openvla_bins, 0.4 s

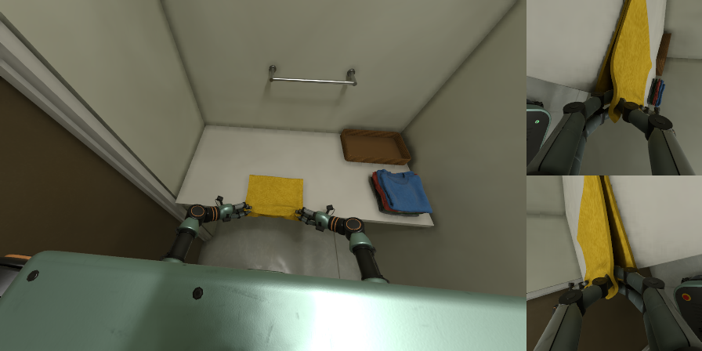R 163 172 800, -73 -12 68, 42 71 57, 0, tips 0 -6 145, 12 3 147, -12 5 146. L -71 154 811, 80 0 60, 46 -64 -61, 0, tips 0 9 146, 12 -5 147, -12 -2 145. Base. Head 5 57. Camera 790, 0 -54 -84

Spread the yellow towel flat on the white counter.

128 133 126 135 119 132 0 128 128 128 128 128 128 128 128 128 127 132 126 135 136 122 0 128 128 128 128 128 128 128 128 128 128 128 128 128 128
